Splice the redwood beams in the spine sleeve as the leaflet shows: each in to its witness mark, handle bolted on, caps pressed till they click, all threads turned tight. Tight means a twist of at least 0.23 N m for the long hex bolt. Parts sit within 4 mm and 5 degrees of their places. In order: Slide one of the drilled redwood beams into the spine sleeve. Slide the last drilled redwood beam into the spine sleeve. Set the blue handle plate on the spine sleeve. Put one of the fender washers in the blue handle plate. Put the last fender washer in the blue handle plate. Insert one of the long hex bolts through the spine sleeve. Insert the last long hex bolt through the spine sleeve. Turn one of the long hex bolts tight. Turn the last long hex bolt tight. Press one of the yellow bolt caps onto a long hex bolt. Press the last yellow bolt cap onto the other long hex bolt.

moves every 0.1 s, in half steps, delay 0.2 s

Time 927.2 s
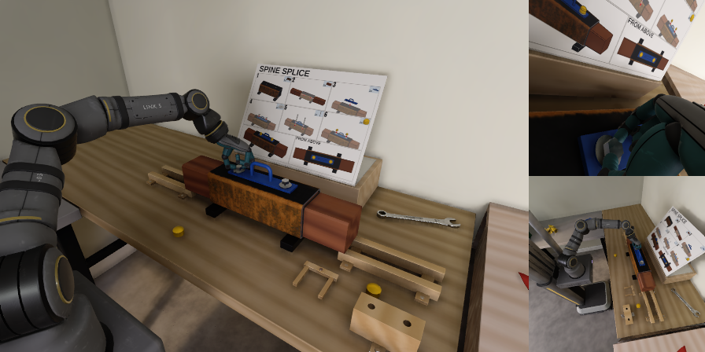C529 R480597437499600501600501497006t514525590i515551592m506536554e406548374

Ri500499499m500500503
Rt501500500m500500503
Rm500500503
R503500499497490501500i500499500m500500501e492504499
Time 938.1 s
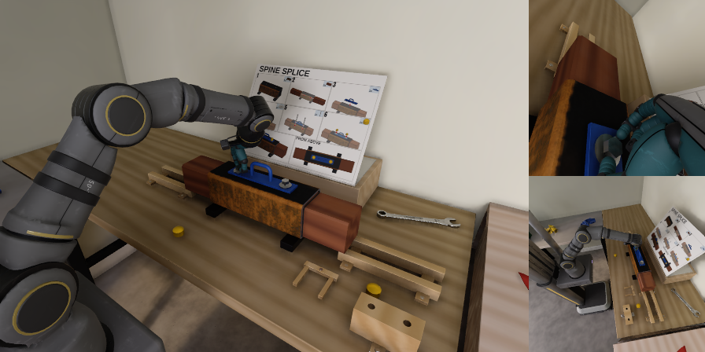C529 R481597438500600500459500591014t514521591i514558591m505536562e444533358

R500502500500510500500i500495500
R503502499499516502500t500498500i500499500
R503500499499530502500t500500499i500499499m500500499
R503498499500548500500t501503498i501496498m500500498
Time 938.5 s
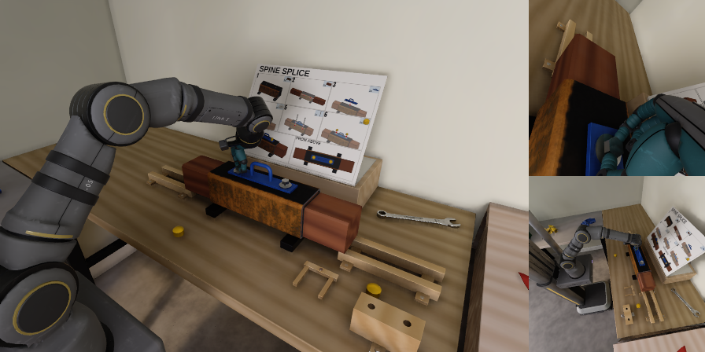C529 R481598438500600500463500593007t514525591i515553592m505536562e443532358

R503494499500578500500t501508497i501493497m500500497
R503494499498606499500
R501492498498628499500i501493497m500500497
R501492498501638498500t501507497e381492516
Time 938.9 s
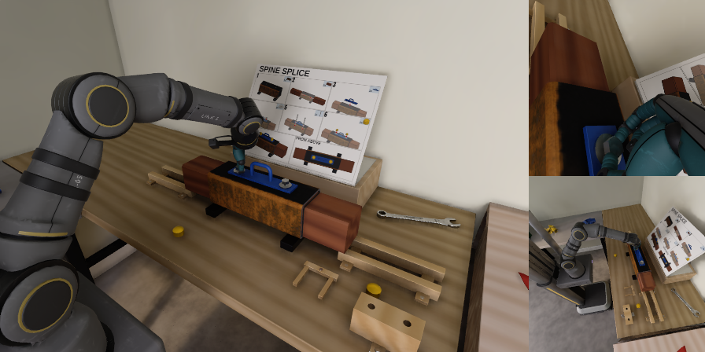C529 R481598438500600499491501600006t514525590i515551591m506537560e439529356

R498494499501642498500m500500497e362522543
R498494499501642496500
R498496499502642494500m500500497
R496496499501644492500
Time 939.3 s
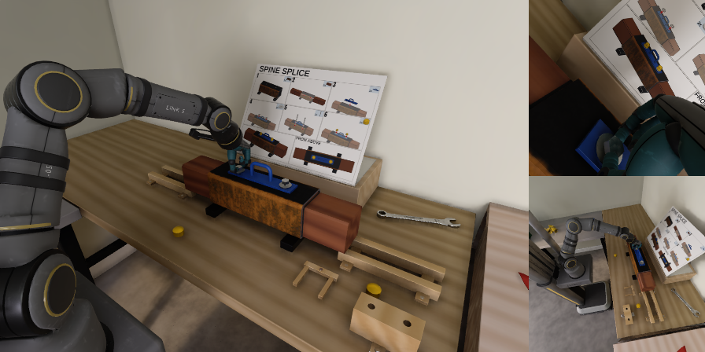C529 R481598437497600498562503579005t514526590i515551591m506537557e423526358

R498496499500644494500
R500498500500640494500i501494498m500501498
R500498500500604496500
R501500498498562495500
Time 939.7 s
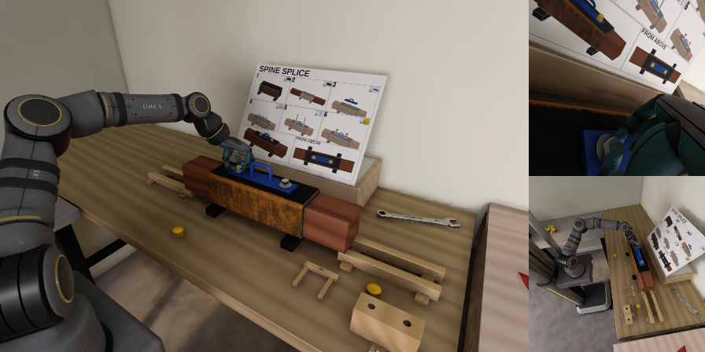C529 R480598437498600500599502512006t514526590i515551591m506537554e406541370

hold
hold
hold
R503500499499500502500
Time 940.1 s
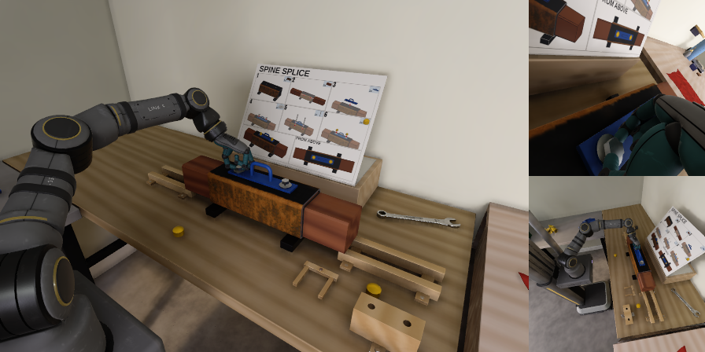C529 R480598437501600500597499476006t513526590i515550591m506538553e408552376

R503498499499494502500t501504498i500497498
R503498499499478502500t500501500i500499500
R502496501499450502500t500499500i500501500e472468477
R502494501499412502500t500498500i500501500
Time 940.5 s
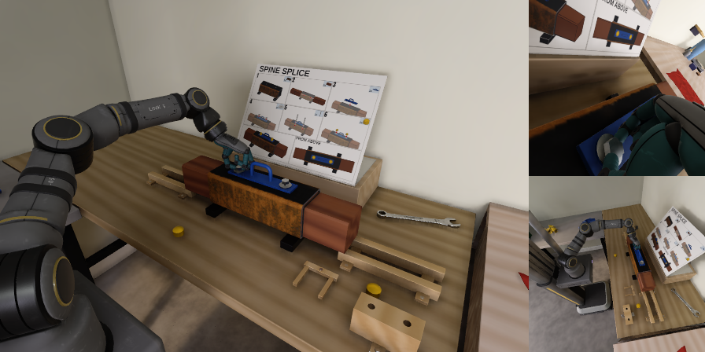C529 R480598437500600500597500477006t513526590i515551591m506538553e409552376

R501492503500384500500t500497500i500502500
R501492503500370500500t500497500i500503499
R503492503502368501500t499496500i499504500
R505494504502364501500t499498499i499504499
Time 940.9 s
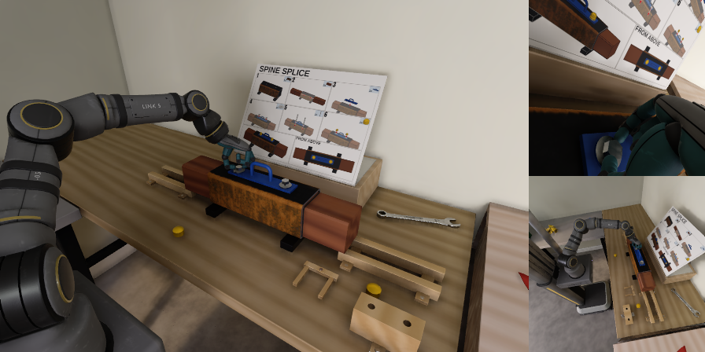C529 R480597438499600499597501524010t513523591i515553592m506538553e405544371

R505494504502358501500t500500499i499503500m500499503
R504494501503352499500t501501500m500499506e639460443
R504494501505350498500m500499506
R501496503506348500500m500500505
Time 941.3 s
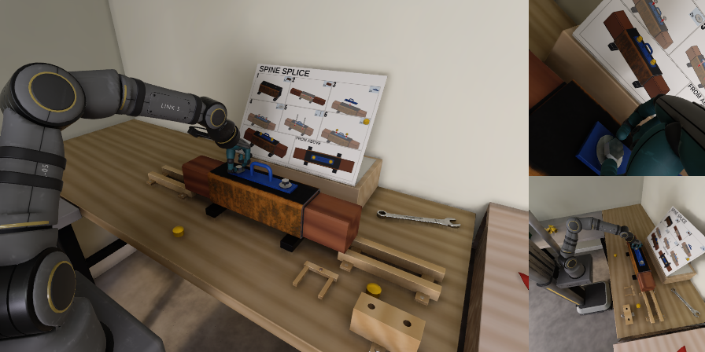C529 R481598438498600497554503584014t513521590i514557591m506537554e420527359

R501498503506356502500m500500504
R502500501505394504500
hold
R501500498503474503500
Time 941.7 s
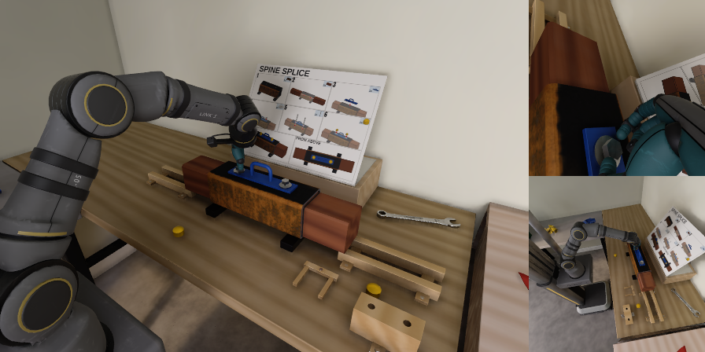C529 R480597439501600498476502597013t514521590i514557591m506536561e439528356

hold
hold
hold
hold
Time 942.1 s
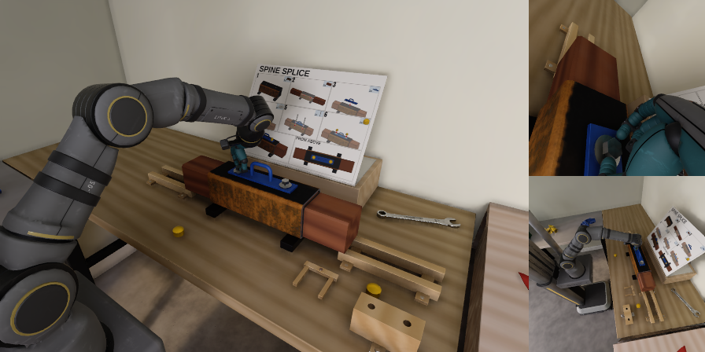C529 R480597438500600500459500591013t514521590i514557591m506536562e444532358

R501500498500502500500t501505500i501496501m500500501
R501502498500506500500
R500502500500510500500i501495500
R502502501500514500500i500496500
R502500501500524500500t500499499i500498499m500500499
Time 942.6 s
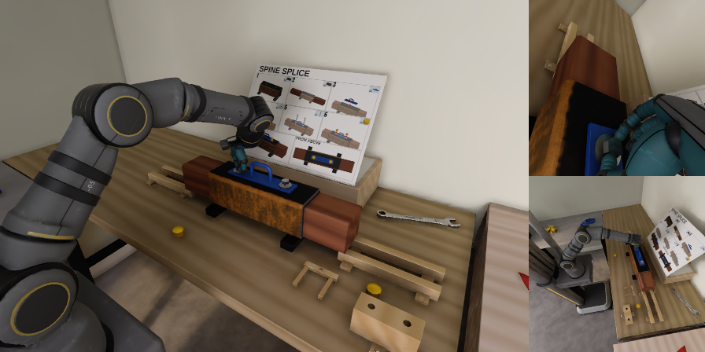C529 R481598438500600500461500592008t514525591i515554592m506536563e444532358

R503498499500538500500t500502498i500497498m500500498
R503498499498564499500t501505497i501495496m500500497
R503496499498596499500t501506498i501495497m500500497e429462484
R503494499498620499500t501507498i501493498m500500497
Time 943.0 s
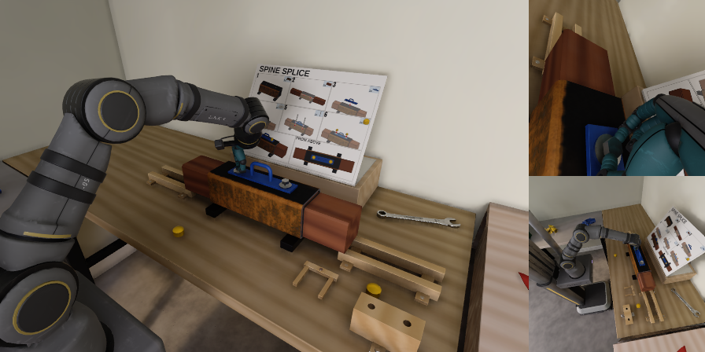C529 R481598438500600500480500598007t514525590i515551591m506536561e441529356

R501490498500634500500m500500497
R501492498501640498500t501507498
R499494497501642496500t501508497i501493497m500500497e356546555
R498496499502642494500
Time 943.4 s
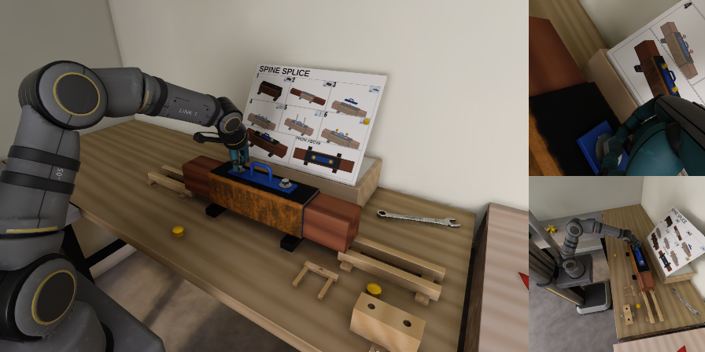C529 R481598438499600498538503593006t514525590i515551591m506536558e430525355

R496496499502640494500
R496498499502640494500m500500498
R498498499500642494500
R500498500498624495500
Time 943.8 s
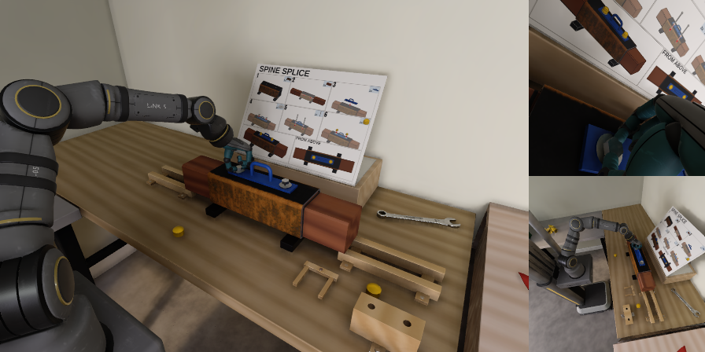C529 R481598437498600499592502540005t514526590i515550591m506536555e410534365

R501500498498582495500m500501499
R501500498499542497500
hold
hold
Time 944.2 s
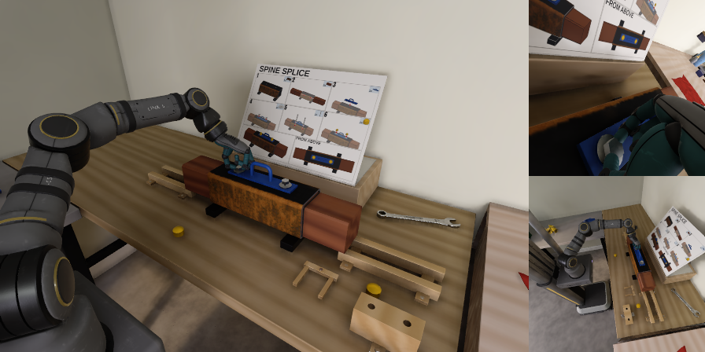C529 R480598437500600500598500479006t513526590i515550592m506537554e408551376

hold
R503500499498498499500t502506497i501494497
R503498499498486499500t501502499i501498499
R502498501500468500500t500499500i500501500
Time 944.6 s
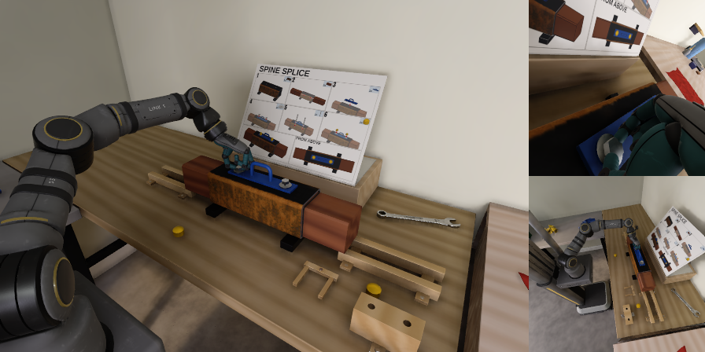C529 R480598437500600500597500475006t513526590i515550592m506537553e409552376

R502496501499430502500
R501494503499394502500t499498500i499502500e477416447
R502492501499374502500t499497500i499502499
R504492501500370500500t499495500i499504500
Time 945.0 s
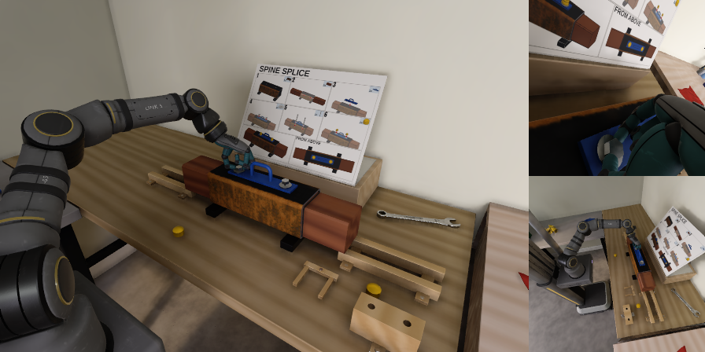C529 R480598438500600500600500498008t513524591i515552592m506537553e407549374

R504494501500368500500i500504500
R505494504502362501500t500499500i499504500m500500501
R503494503503356499500t501501500i500502500m500499504
R503492503504350500500m500500505
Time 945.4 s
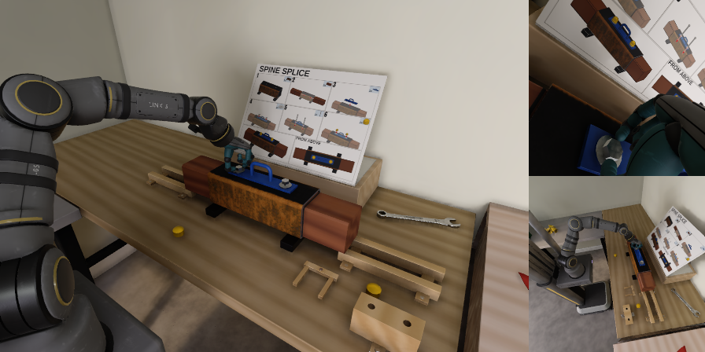C529 R480598438498600498576503564015t512520591i514556592m506537553e411532364

R501494503504348500500t501501500m500500505e621512483
R501496503506348500500m500500505
R501500503506372502500
R502500501505416504500t501500500m500500503
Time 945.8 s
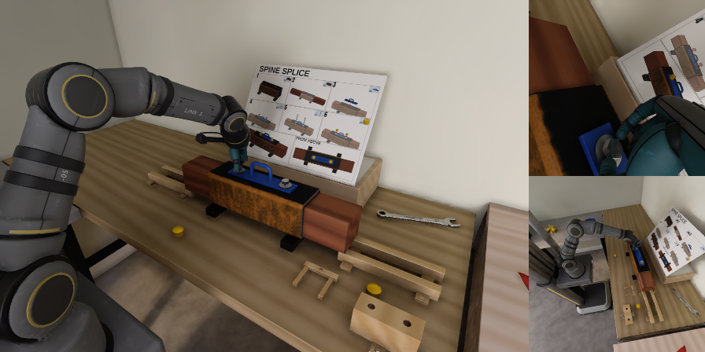C529 R480597438501600497506503600014t513521591i514558592m506537558e433525355

hold
hold
hold
hold
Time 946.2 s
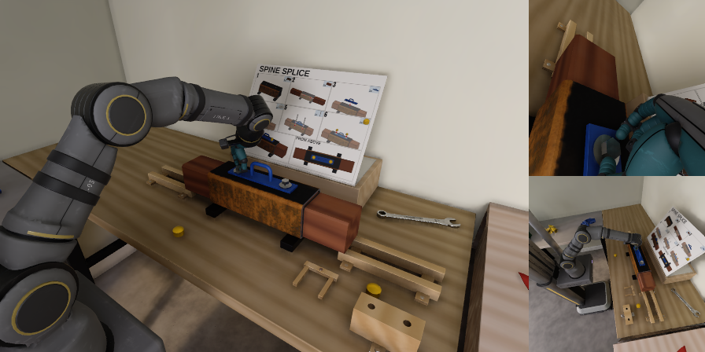C529 R480597439500600500460500592014t514521591i514558592m506537562e444532358

Rt500503500i500497500
R501502498500504500500t500505500i500495500
R501504498500506500500
R501502498500512500500i500495500
R501502498500516500500t500498500i500499500
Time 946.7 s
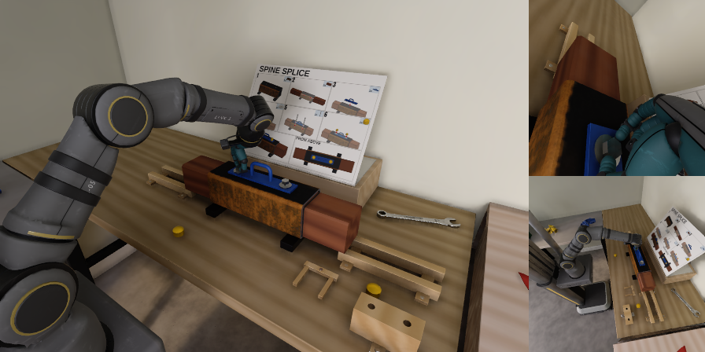C529 R481598438500600500460500592011t514523591i514555592m506537562e444532358

R503500499500530500500t500500499i500498499m500500499
R503498499500548500500t501504498i501495497m500500497
R503496499500580500500t501506497i501494496
R503492499500610500500m500500497
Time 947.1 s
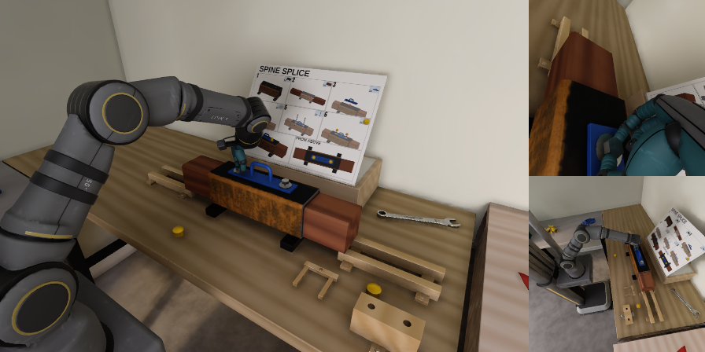C529 R481598438500600500468500595008t514524591i515552592m506537562e443531357

R503492499500630500500t501507497i501493497m500500497e396472498
R501490498501638498500t501507498i501493498
R500492500501642498500m500500497
R498492499501642496500
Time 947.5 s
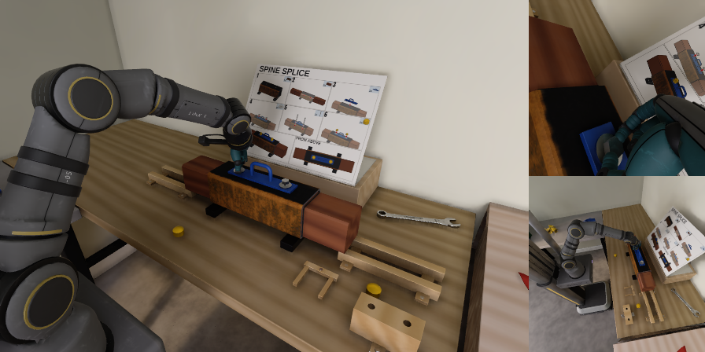C529 R481598438499600498520502598006t514526590i515551590m506537558e433525355

R498496499502642494500
R497498497500640494500t501507497m500500498
R499498497500640494500
R500498500500636496500
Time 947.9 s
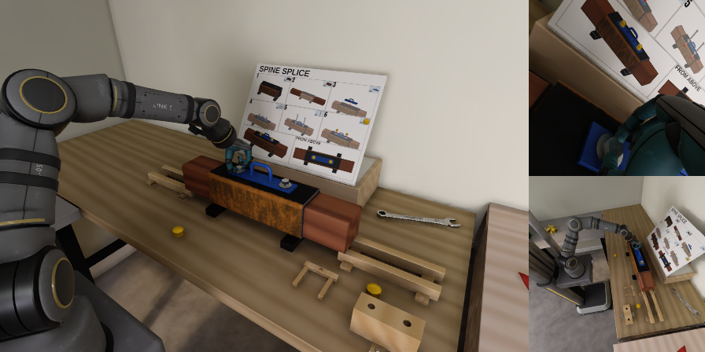C529 R481598437497600499583503556006t514525590i515550591m506537555e412532363

R501500498498604495500m500501498
R501500498
hold
hold
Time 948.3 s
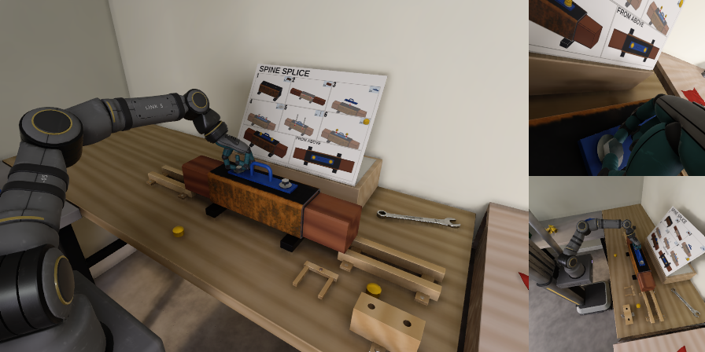C529 R480598437499600501599501487006t513525591i515550592m506537554e407549375

hold
hold
R503498499499494502500t501504498i501496498
R501498498499480502500t500501500i500499500
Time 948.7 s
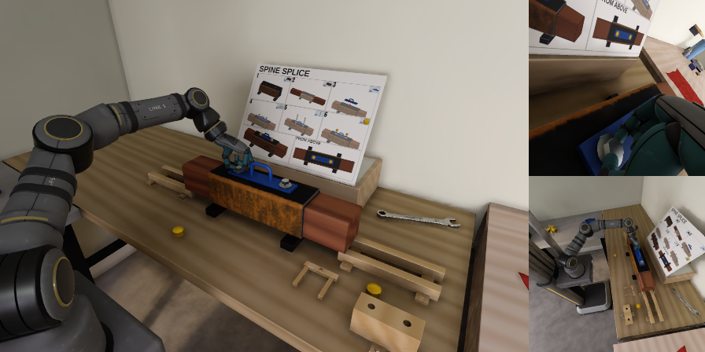C529 R480598437500600500597500476006t514525590i515550592m506538552e409552376

R502496501499450502500t500499500i500501500
R502494501500412500500t500498500i500502500e469434457
R501494503500382500500t500497500i500502499
R502492501502370501500t500497500i500503499
